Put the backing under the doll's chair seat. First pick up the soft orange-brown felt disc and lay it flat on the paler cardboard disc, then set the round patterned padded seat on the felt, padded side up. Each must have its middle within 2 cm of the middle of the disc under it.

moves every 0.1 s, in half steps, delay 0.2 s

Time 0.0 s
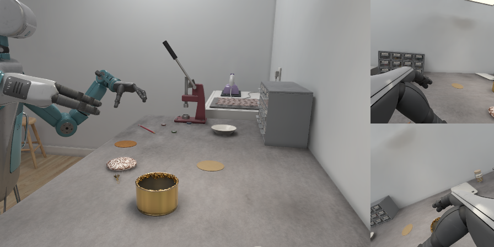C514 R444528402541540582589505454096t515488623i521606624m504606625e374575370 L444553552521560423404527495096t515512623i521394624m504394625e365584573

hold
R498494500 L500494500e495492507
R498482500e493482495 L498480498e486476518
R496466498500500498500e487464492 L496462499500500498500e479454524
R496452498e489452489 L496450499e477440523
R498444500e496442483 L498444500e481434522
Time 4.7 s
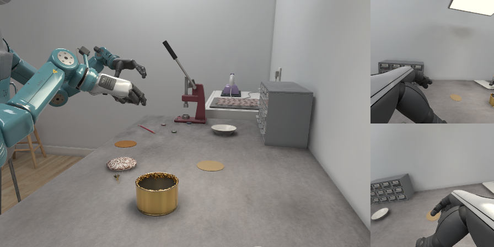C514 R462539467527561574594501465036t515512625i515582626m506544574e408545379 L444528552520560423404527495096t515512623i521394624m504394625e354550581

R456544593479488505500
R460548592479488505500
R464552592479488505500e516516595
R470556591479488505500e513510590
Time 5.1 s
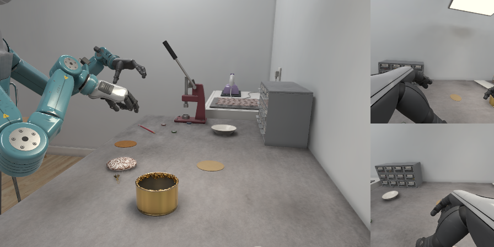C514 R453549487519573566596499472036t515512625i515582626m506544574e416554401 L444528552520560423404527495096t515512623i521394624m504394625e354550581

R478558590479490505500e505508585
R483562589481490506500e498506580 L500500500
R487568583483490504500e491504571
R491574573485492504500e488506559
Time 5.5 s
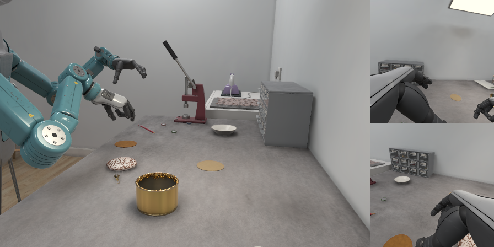C514 R446561506512583554598499480036t515512625i515582626m506544574e418557421 L444528552520560423404527495096t515512623i521394624m504394625e354550581

R497568554487492504500
R500556532492494503500
R500532512
hold
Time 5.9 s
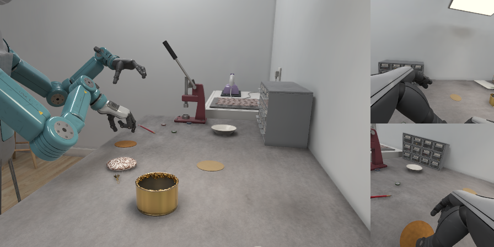C514 R444576521506589545599500487036t515512625i515582626m506544574e416558434 L444528552520560423404527495096t515512623i521394624m504394625e354550581

R502500500500500500500
R502500500
hold
hold
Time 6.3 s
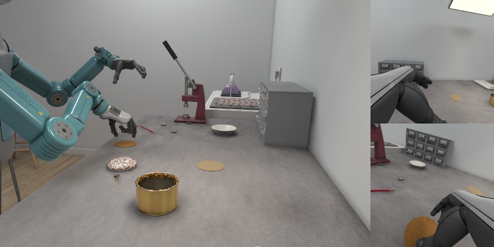C514 R444580523505590543599501488036t515512625i515582626m506544574e415559435 L444528552520560423404527495096t515512623i521394624m504394625e354550581

R500504500
R502508502
R501510504
R501510504
R500510502
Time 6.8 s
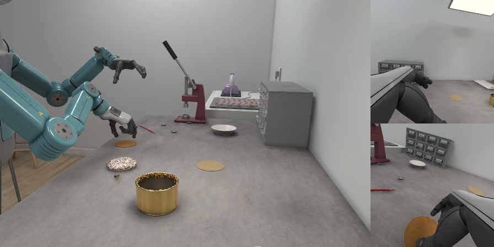C514 R444581523505590543599501488036t515512625i515582626m506544574e415559435 L444528552520560423404527495096t515512623i521394624m504394625e354550581

R499510504
R501510504
R501510504
R500512502
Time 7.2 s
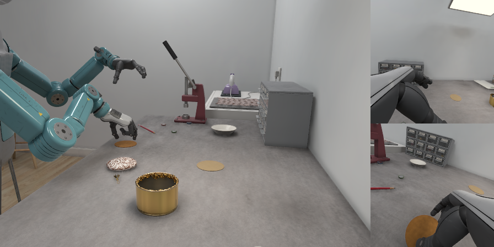C514 R444583524505590543599501488036t515512625i515582626m506544574e414560436 L444528552520560423404527495096t515512623i521394624m504394625e354550581

R500512500
R500512500
R500512500
R500512500
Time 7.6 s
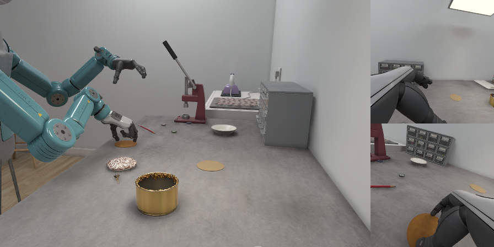C514 R444586525505590543599501488036t515512625i515582626m506544574e414560436 L444528552520560423404527495096t515512623i521394624m504394625e354550581

R500510500
R500500500
hold
hold
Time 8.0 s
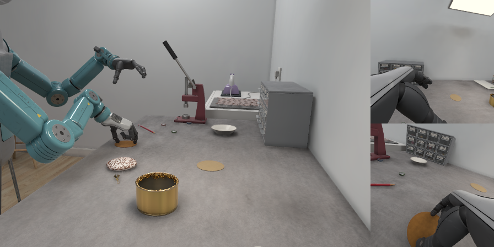C514 R444587525505590543599500488036t515512625i515582626m506544574e413561435 L443528552521560423404527495096t515512623i521394624m504394625e354550581

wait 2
Ri499500500
hold
R500504500
R500508500i500499500
R498510498t499504500i500495500
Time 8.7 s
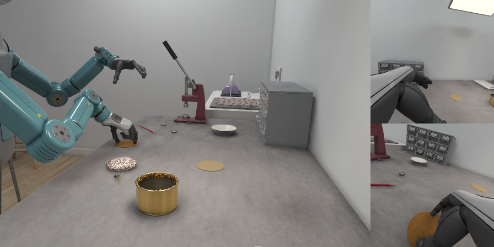C514 R444587525505590543599501488036t515512625i515582626m506544574e413561435 L444528552520560423404527495096t515512623i521394624m504394625e354550581

R498508498500500502500
Rt499504500
Rt499504500i500495500
hold
Rt499504500
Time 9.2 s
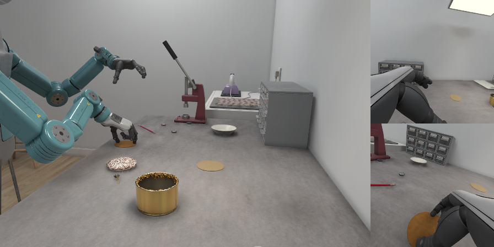C514 R444587525505590544599500488033t516514625i515579626m506544574e413561435 L444528552520560423404527495096t515512623i521394624m504394625e354550581

hold
Rt501519497i502481497m500500498
Rt502533491i504468491m500500497
R500508500t502535489i504467489m500500497
Rt500519494i501484494m500500497
Rt499504500i499497501m500500497
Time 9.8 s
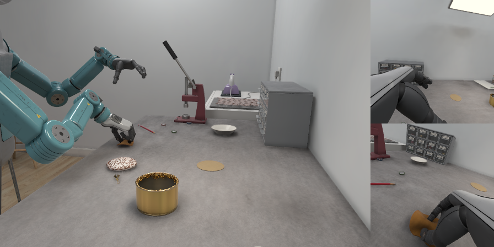C514 R444588524505590543599501488000t517536621i518555621m506544572e413561435 L444528552520560423404527495096t515512623i521394624m504394625e354550581

Rt499497502i499504503m500500497
Rt499493503i499507504m500500497
Rt499494502i499505502m500500497
Rt499496501
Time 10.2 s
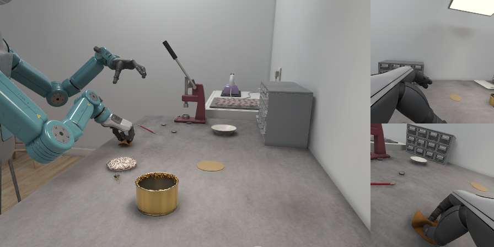C514 R444588525505590543599501488000t517538622i517556623m506544568e413561435 L444528552520560423404527495096t515512623i521394624m504394625e354550581

Rt499499501i499501501m500500499
Rt499499501i499501501m500500501
R500496500t499498501i499502501m500500502
R500482500m500500503
R504454497500502500500m500500503
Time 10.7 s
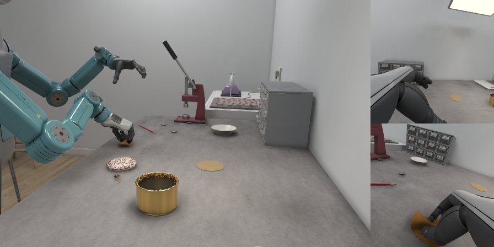C514 R444588525505590544599501488002t516534623i516558624m506544566e413561435 L444528552520560423404527495096t515512623i521394624m504394625e354550581

R511432493500504500500m500500503
R531426480500508500500e528474504
R553430462500514500500m500500502e533470492
R573450449502518500500e531476476
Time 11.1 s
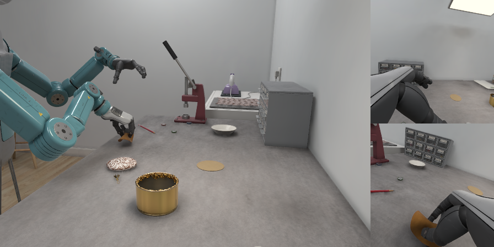C514 R445579524505590543599501486005t515532624i516561625m506544570e415559437 L444528552520560423404527495096t515512623i521394624m504394625e354550581

R584476440502520498500
R591492437500520498500m500500501
R591500437500522500500
R591500437502522498500
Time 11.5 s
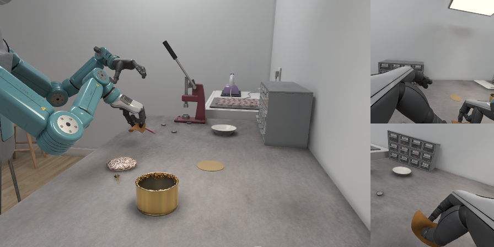C514 R460568514511590543597501475005t515532624i516561625m506544571e421554432 L444528552520560423404527495096t515512623i521394624m504394625e354551581

R591500435502522498500m500500501e516482468
R591500435502522498500e517480474
R591500437502524498500e516480482
R590502439500524498500e516480488
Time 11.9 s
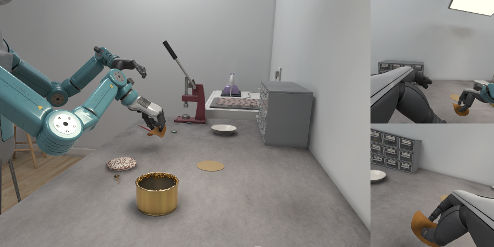C514 R479568500518589542591501459005t515532624i516561625m506543572e424551425 L444528552521560423404527495096t515512623i521394624m504394625e354550581

R591500437500522498500
R591500437502520498500
R591502437502520498500
R586514438500520498500
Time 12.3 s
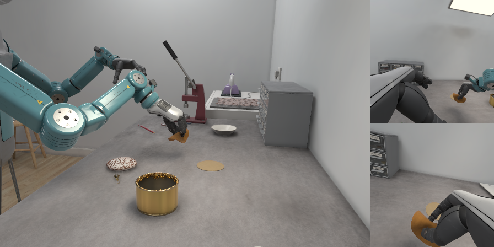C514 R499568486525589539583501445005t515532624i516561625m506543573e428547422 L444528552520560423404527495096t515512623i521394624m504394625e354550581

R580528444500518498500
R557544461500512498500
R529552481
R509540495
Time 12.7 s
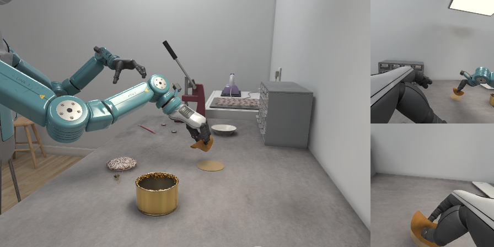C514 R518571473531588536575501434005t515532624i516561625m506543573e431542424 L444528552521560423404527495096t515512623i521394624m504394625e354550581

hold
R500502500
hold
hold
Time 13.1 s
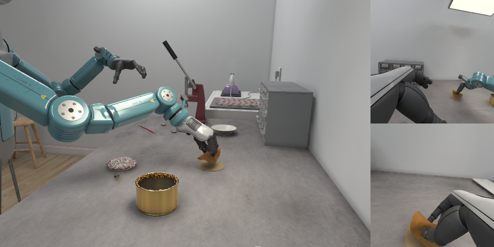C514 R522579470532588535573501432005t515532624i516561625m506543573e430543425 L444528552520560423404527495096t515512623i521394624m504394625e354550581

R502516502
R503532504
R505536505
R503528504i500501500e501498506
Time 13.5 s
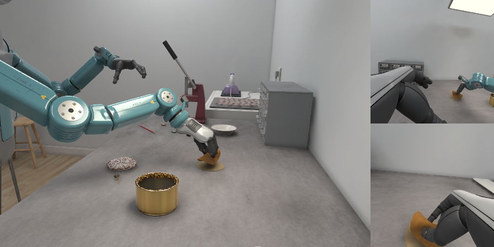C514 R522581470532588535573501432005t515532624i516561625m506543573e430543426 L444528552520560423404527495096t515512623i521394624m504394625e354550581

R502516502t499492501i499508501
Rt499479502i499522502m500500501
Rt500471500i499529500
Rt500476499i500523499m500500501
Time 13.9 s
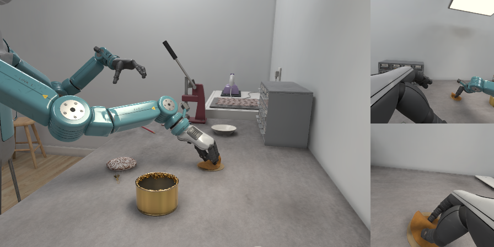C514 R523586471532588535573501432012t515528625i515565626m506544573e430543427 L444528552520560423404527495096t515512623i521394624m504394625e354550581

hold
hold
hold
hold
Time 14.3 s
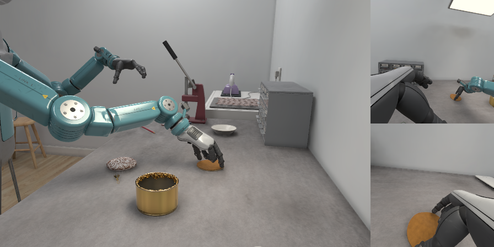C514 R523586471532588535573501432052t515501624i515592626m506543574e430543427 L444528552520560423404527495096t515512623i521394624m504394625e354550581

hold
R500482500t500496500i500506500
R498462500t500490500i500511499
R486440496500498500500t501489499i501511498
R468428496500494500500
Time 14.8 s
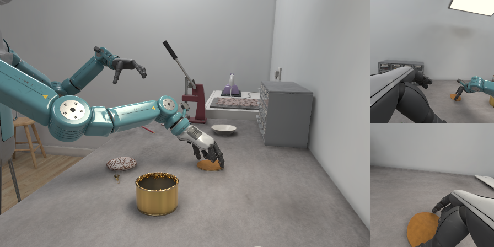C514 R523586471532588535573501432054t515500624i515593625m506543574e430543427 L444528552520560423404527495096t515512623i521394624m504394625e354550581

R440432492498490500500
R416446491496486499500
R401466487494482501500e475520428
R393482486496482501500e471516428
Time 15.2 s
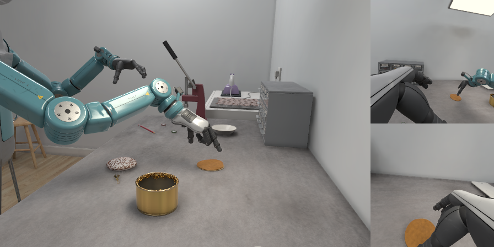C514 R518572471532588536575500434070t515488623i516602625m506543574e430543419 L444528552520560423404527495096t515512623i521394624m504394625e354550581

R391492488496482501500e468516431
R391496488494480501500e468514437
R391498488494480501500e467510441
R391496488496480501500e469506444
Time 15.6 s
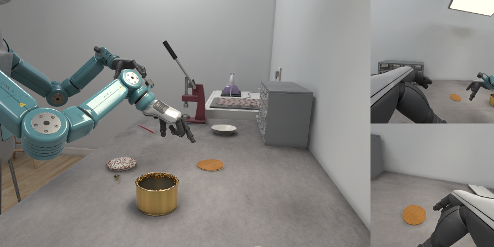C514 R494565468527589537583497445070t515488623i516601625m506543574e424547404 L444528552520560423404527495096t515512623i521394624m504394625e354550581

R391498488496480501500e468504450
R392504490496482501500e467504456
R396520495496484501500e466506463
R407538500496486501500
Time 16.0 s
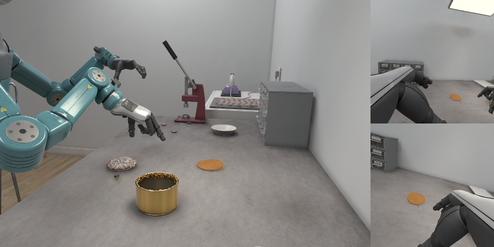C514 R471565465522590537590495458070t515488623i516601625m506543574e417549393 L444528552520560423404527495096t515512623i521394624m504394625e354551581

R440552509
R476554513
R495536509500498500500
R500514502
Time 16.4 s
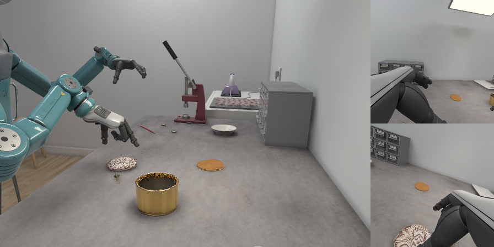C514 R453570465519591536594494466070t515488623i516601625m506543574e409552387 L444528552520560423404527495096t515512623i521394624m504394625e354550581

hold
R500500500
hold
Rt500497499i500509497m499501505
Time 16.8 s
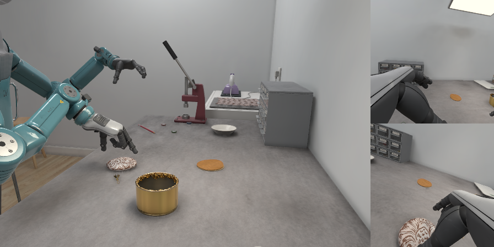C514 R451576466519591537594494467070t515488623i516601625m506543574e407553387 L444528552520560423404527495096t515512623i521394624m504394625e354550581

Rt499489495i502517492m498510522
Rt498482490i504521489m497545540
Rt502480486i505520486m498577530
Rt502486488i504516488m498575509
Rt501492492i502509491m502546493
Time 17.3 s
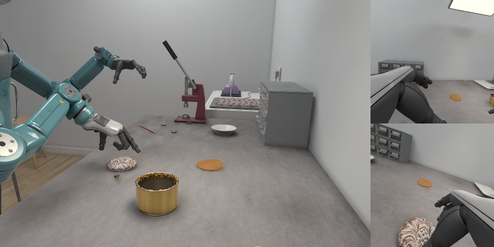C514 R451576466519591537594494467092t515478619i517614620m504555599e407553387 L444528552520560423404527495096t515512623i521394624m504394625e354550581

Rt497497497i501504495m501517493
Rt499499499
R500504502t500503502i500493505m500498503
R505518511t501508507i500488510m500491508
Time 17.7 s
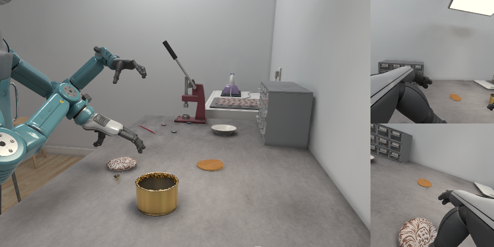C514 R451576466519591537594494467096t516464607i521629609m503628610e407553387 L444528552520560423404527495096t515512623i521394624m504394625e354550581

R508534517t500512509i500487510m500488510
R508542515t500511508i500494505m500488509
R505542511500500502500t500508505i500494504m500494504e495508505
R501536504t500505503m500496502
